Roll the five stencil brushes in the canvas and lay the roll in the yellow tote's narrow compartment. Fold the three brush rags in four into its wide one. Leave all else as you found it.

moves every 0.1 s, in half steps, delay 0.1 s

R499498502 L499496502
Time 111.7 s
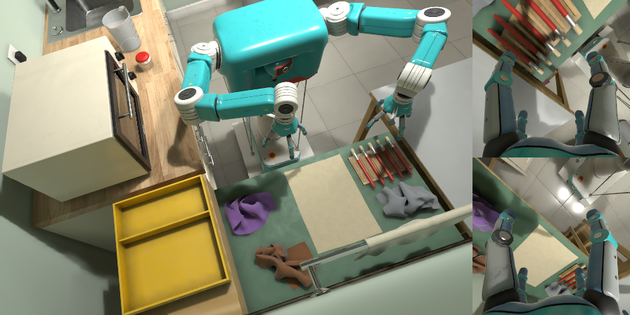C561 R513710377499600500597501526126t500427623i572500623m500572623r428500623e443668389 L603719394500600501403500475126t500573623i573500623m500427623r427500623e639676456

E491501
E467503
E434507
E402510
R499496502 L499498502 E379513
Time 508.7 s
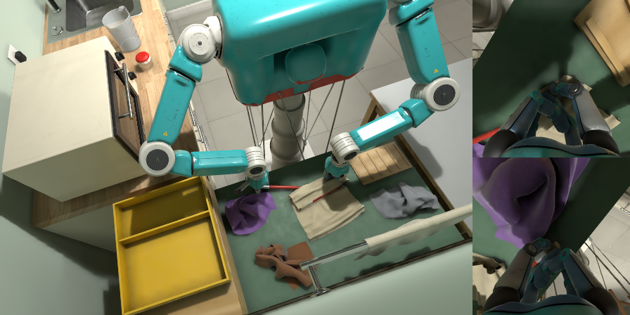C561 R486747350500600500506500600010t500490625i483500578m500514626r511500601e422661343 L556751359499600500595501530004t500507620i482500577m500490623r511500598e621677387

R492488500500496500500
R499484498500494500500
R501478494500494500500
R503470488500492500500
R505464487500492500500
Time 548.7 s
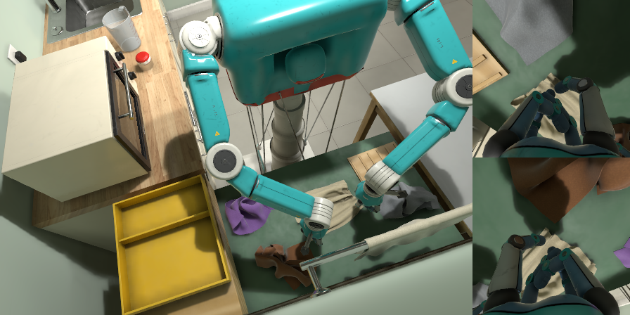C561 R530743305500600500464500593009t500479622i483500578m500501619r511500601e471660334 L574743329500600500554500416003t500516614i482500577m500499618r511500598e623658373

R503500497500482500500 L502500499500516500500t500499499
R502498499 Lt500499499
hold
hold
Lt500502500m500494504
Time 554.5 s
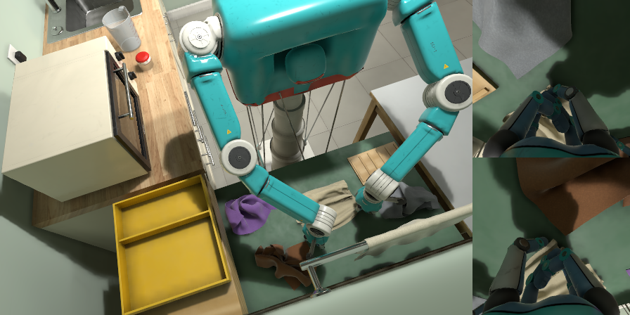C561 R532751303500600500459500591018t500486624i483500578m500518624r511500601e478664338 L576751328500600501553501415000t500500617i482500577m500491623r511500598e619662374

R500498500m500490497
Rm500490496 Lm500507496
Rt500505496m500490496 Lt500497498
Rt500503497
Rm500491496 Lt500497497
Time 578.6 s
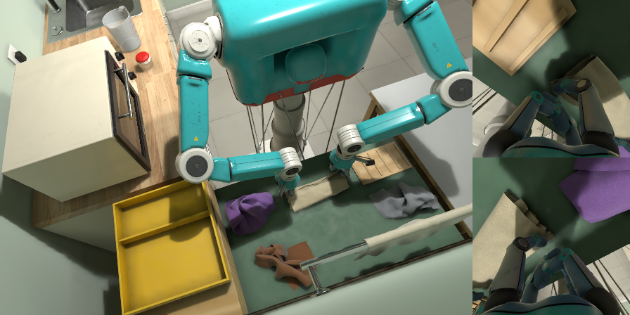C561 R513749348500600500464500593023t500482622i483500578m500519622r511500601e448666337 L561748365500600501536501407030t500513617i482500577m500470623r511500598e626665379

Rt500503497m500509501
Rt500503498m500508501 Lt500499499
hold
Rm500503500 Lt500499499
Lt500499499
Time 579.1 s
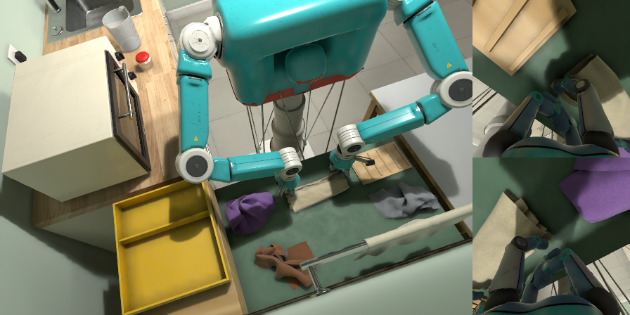C561 R513749348500600500464500593030t500486619i483500578m500529623r511500601e448666337 L561748365500600501536501407030t500513616i482500577m500470623r511500598e626665379

Rt500499501
hold
R498490501t500498502 L501490502
R493478502 L503478505
R494470499t500498502 L505470503t500501501
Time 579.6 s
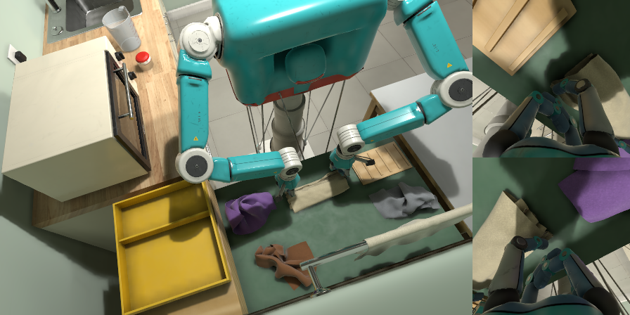C561 R513747348500600500464500593032t500484620i483500578m500530623r511500601e447665336 L562747365500600500536500407029t500512615i482500577m500470623r511500598e627664379

R497468495t500498501 L505468497
R503470480t500498501 L506470483
R509476465 L510476470t500501501
R510484459t500499501 L511484464t500499499
R511492464 L509492463t500499499
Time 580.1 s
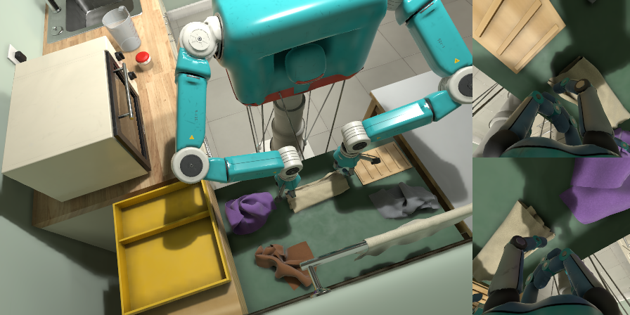C561 R514740341500600500464500593035t500482622i483500578m500530623r511500601e447660333 L564740359500600501536501407030t500513617i482500577m500470623r511500598e629659377

R510498470t500499501 L508498469
R509500473t500499501 L507502473t500500499
R507500481t500499501 L503500480
hold
hold
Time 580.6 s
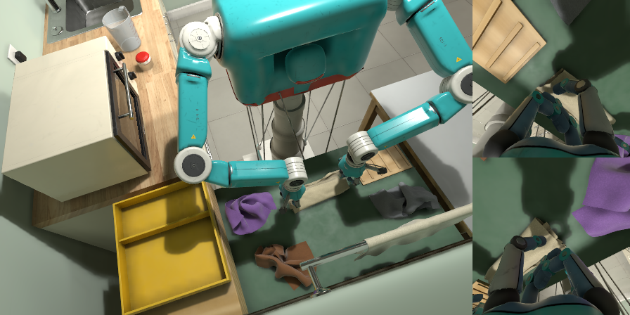C561 R516741335500600500464499593036t500480623i483500578m500530623r511500601e449659333 L565740353500600501536501407029t500513615i482500577m500470623r511500598e628658376

Lt500500501
Lt500504501m500495500
Lt500506501
Lt500507501m500495500
Lt500508502m500495500
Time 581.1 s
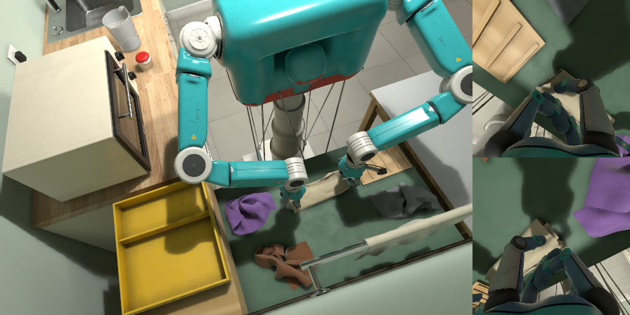C561 R516741335500600500464500593037t500480623i483500578m500530623r511500601e449659333 L565740353500600501536501407038t500518616i482500577m500466623r511500598e628658376

Lt500509502m500495500
Lt500509503m500495500
Lt500510502
Lt500508502
Lt500506501
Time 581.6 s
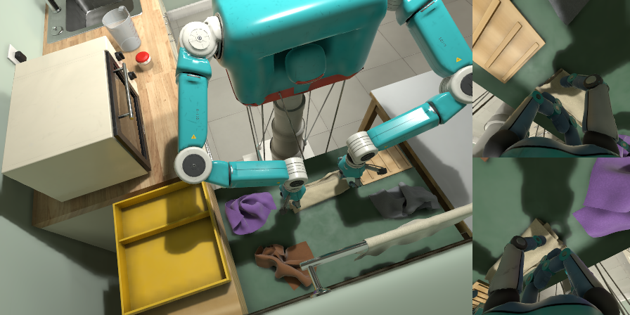C561 R516741335500600500464500593037t500480623i483500578m500530623r511500601e449659333 L565740353500600501536501407055t500530619i482500577m500461623r511500598e628658376

hold
hold
Rt500487500m500510500
hold
Rt500487500
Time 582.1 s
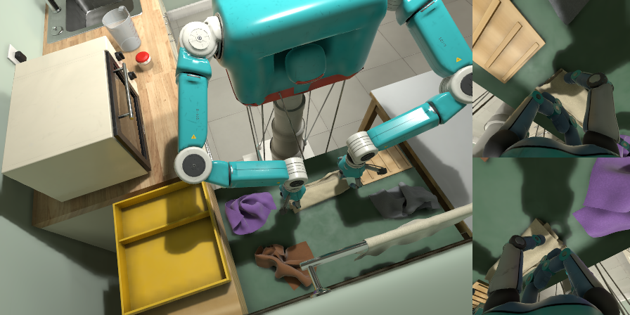C561 R516741335500600500464500593051t500472624i483500578m500536623r511500601e449659333 L565740353500600501536501407060t500534620i482500577m500460623r511500598e628658376

Rt500489500
hold
hold
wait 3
Lt500502500m500506500
hold
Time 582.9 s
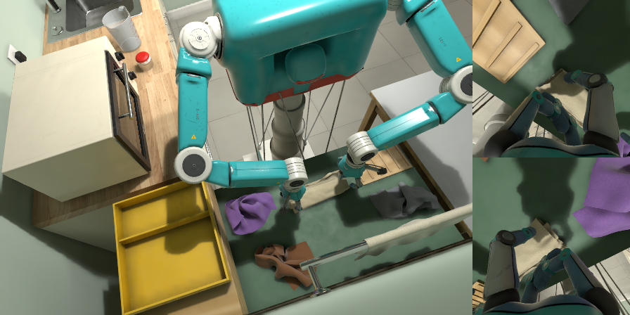C561 R516741335500600500464500593066t500461624i483500578m500540623r511500601e449659333 L565740353500600501536501407060t500534620i482500577m500460623r511500598e628658376

Lt500501500m500506500
Lm500506500
Lm500505500
hold
hold
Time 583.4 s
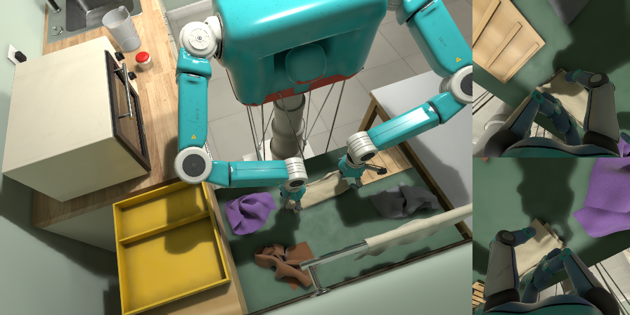C561 R516741335500600500464500593066t500461624i483500578m500540623r511500601e449659333 L565740353500600501536501407053t500535620i482500577m500469623r511500598e628658376

hold
Lt500501501
Lt500502501
hold
Lt500502501
R502498500 Lt500502501
R503506497 L499506498504500501500t500502501
R506512491 L498514493508500502500t500502501
R507516489 L498516491510500502500t500502501
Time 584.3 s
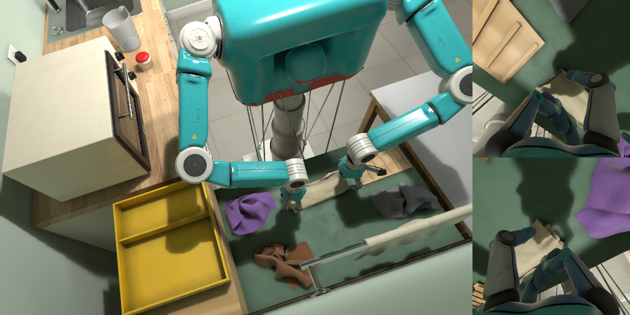C561 R517742334500600500464500593066t500461624i483500578m500540623r511500601e450660333 L565742352499600504536504407056t500539622i482500577m500470623r511500598e627659376

R507518489 L498518491509500504500t500502501
R506520493 L497520495507500504500
R504520499 L498520500506500501500
R502516500 L500516500
R502512500 L500514500
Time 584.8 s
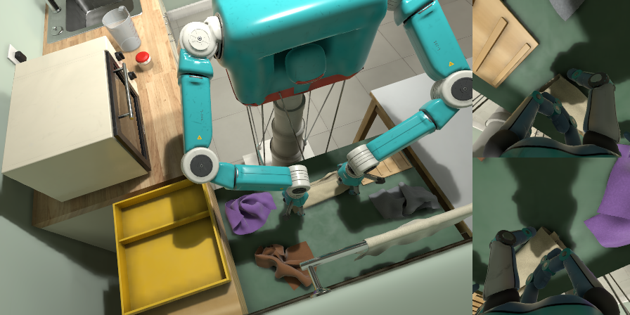C561 R518749332500600500464499593066t500461624i483500578m500540623r511500601e453663334 L565748351497599510536511407058t500541623i482500577m500470623r511500598e624662376

R501510502 L500512502500500500500
R500508502 L500508502
R500502500498500500500
hold
R500498502
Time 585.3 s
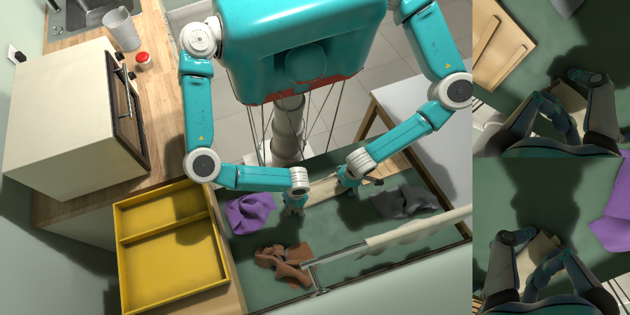C561 R518750332500600500464500593066t500461624i483500578m500540623r511500601e454664335 L564750351497599510536511407058t500541623i482500577m500470623r511500598e623663376

hold
hold
hold
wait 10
Lt500491500m500503501
Lt500497503
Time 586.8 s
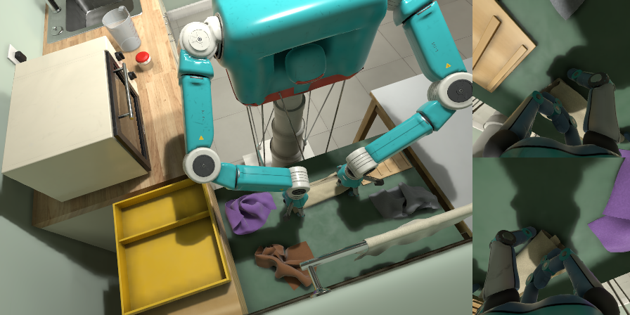C561 R518750332500600500464500593066t500461624i483500578m500540623r511500601e454664335 L565750351497599510536511407058t500541623i482500577m500470623r511500598e623663376

Lt500496502m500503501
Lt500496502m500503501
Lt500495502m500504501
Lm500504500
Lt500494501m500505499
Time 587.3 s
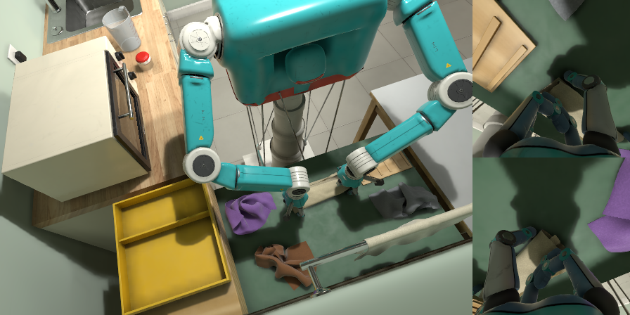C561 R518750332500600500464500593066t500461624i483500578m500540623r511500601e454664335 L565750351497599510536510407046t500534626i482500577m500474625r511500598e623663376

Lt500494501m500506499
Lt500494501m500506499
Lt500493500m500505499
Lt500492500m500506499
Lt500492499m500506498
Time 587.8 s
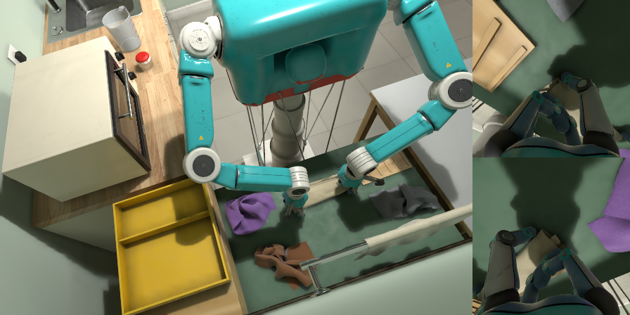C561 R518750332500600500464500593066t500461624i483500578m500540623r511500601e454664335 L565750350497600509536510407033t500528628i482500577m500481624r511500598e623663376

Lt500494500m500506499
Lt500495499m500506498
Rt500515500m500492501 Lt500495500m500505499
Rt500508503m500494502 Lt500495499m500506498
Rt500509503m500494502 Lt500496499m500506498
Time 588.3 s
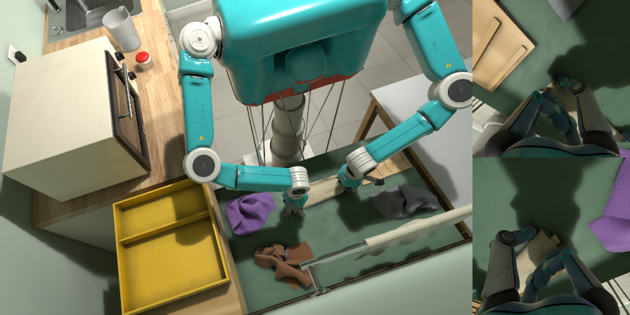C561 R518750332500600500464500593057t500467624i483500578m500537624r511500601e454664335 L565750351497599510536510407018t500520627i482500577m500489622r511500598e623663376

Rt500511501m500494502 Lt500496499m500506498
Rt500515499m500493501 Lt500496499m500506498
Rt500517497m500492500 Lt500496499m500506497
Rt500517495m500490499 Lt500495499m500506497
Rt500517494m500490499 Lt500495499
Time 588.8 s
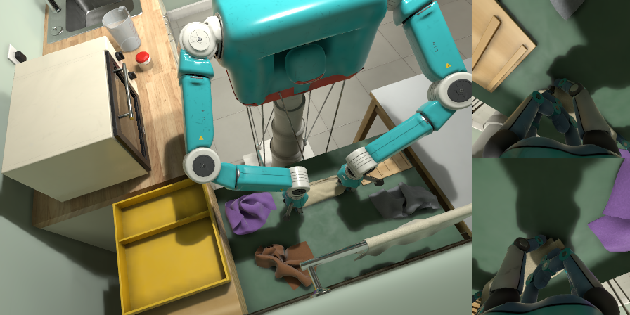C561 R518750332500600500464500593031t500485625i483500578m500529626r511500601e454664335 L565750351497599510536511407005t500514626i482500577m500497619r511500598e623663376

Rm500490499
Rm500490498
Rm500490498
Rm500490497
Rt500503497m500490497
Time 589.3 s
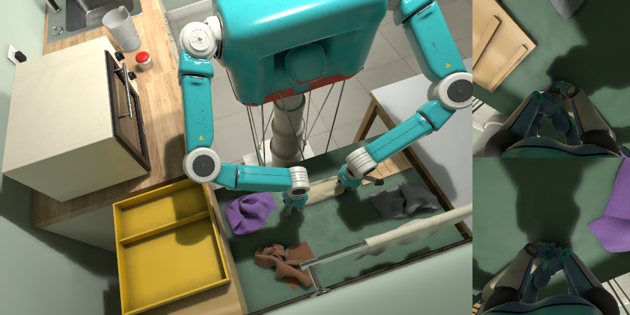C561 R518750332500600500464500593005t500499620i483500578m500517624r511500601e454664335 L565750351497599510536511407000t500510625i482500577m500499618r511500598e623663376

Rt500502498m500490497
Rm500490497
Rt500502498m500490496
Rt500503497m500489495
hold
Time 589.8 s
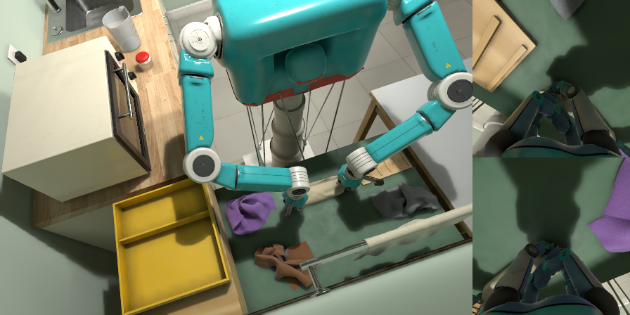C561 R518750332500600500464500593000t500498620i483500578m500511624r511500601e454664335 L565750351497599510536511407000t500510625i482500577m500499618r511500598e623663376

hold
Rt500505496
hold
hold
Rt500506496
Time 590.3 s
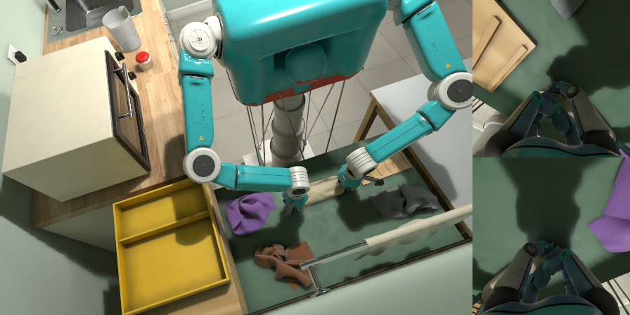C561 R518750332500600500464500593000t500498619i483500578m500510623r511500601e454664335 L565750351497599510536511407000t500510625i482500577m500499618r511500598e623663376

hold
Rt500505496
hold
Rt500505497
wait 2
Rt500504498
hold
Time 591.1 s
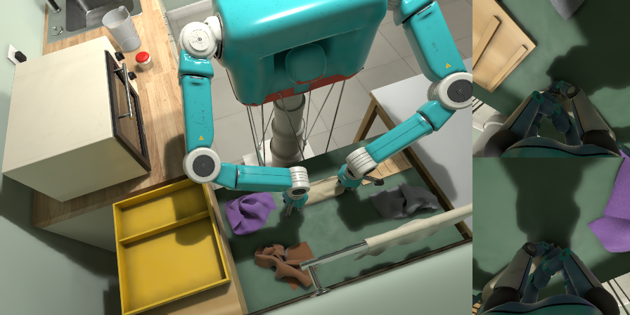C561 R518750332500600500464500593000t500498619i483500578m500511624r511500601e454664335 L565750351497599510536511407000t500510625i482500577m500499618r511500598e623663376

hold
Rt500505496
Rt500504496
hold
Rt500505496
Rt500506496
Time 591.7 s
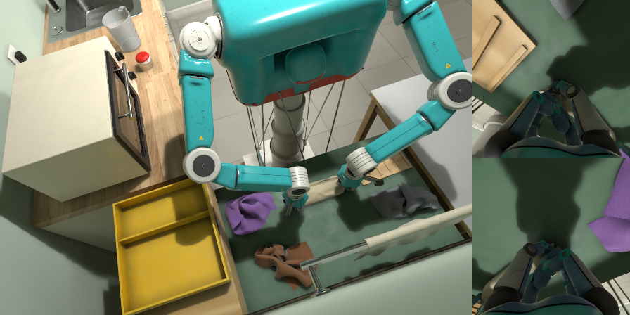C561 R518750332500600500464500593000t500498618i483500578m500510623r511500601e454664335 L565750351497599510536511407000t500510625i482500577m500499618r511500598e623663376

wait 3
Rt500505496
hold
hold
Rt500505497
hold
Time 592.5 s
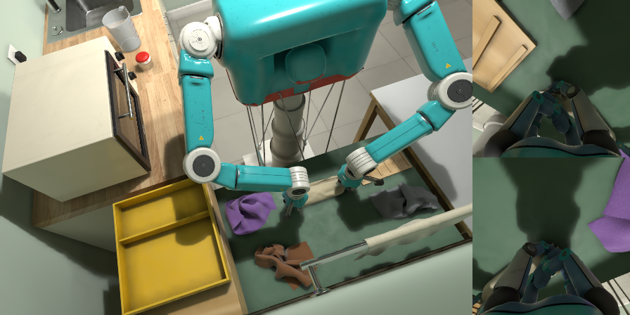C561 R518750332500600500464500593000t500498618i483500578m500511623r511500601e454664335 L565750351497599510536511407000t500510625i482500577m500499618r511500598e623663376

hold
Rt500504498
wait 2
Rt500503499
Rt500503498
Rt500505496
Rt500504496
hold
Rt500505496
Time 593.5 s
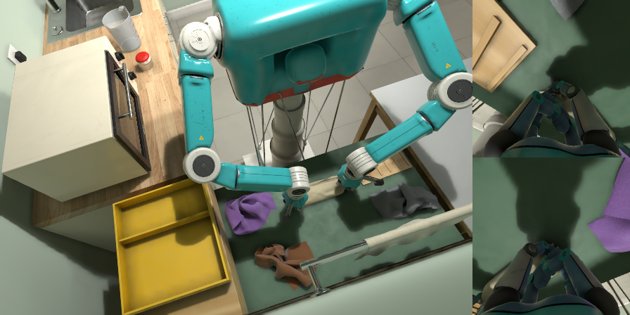C561 R518750332500600500464500593000t500498618i483500578m500510623r511500601e454664335 L565750351497599510536511407000t500510625i482500577m500499618r511500598e623663376

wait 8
Rt500504497
hold
Rt500504498
hold
hold
Rt500503499
hold
Rt500505497
